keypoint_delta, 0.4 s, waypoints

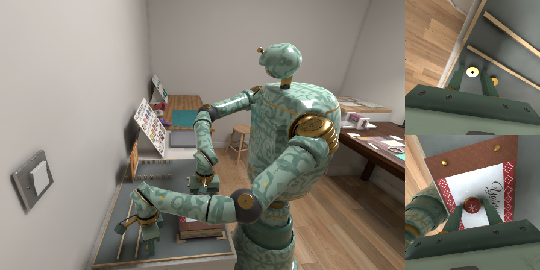R 31 589 623, 0 100 -1, -99 0 -14, 50. L -147 639 471, 1 100 0, -41 0 91, 38. Base. Camera 1462, 2 42 91, 100 -5 0

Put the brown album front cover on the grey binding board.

R501507501459500494539500504 L500445500500499501500499501 B500500500
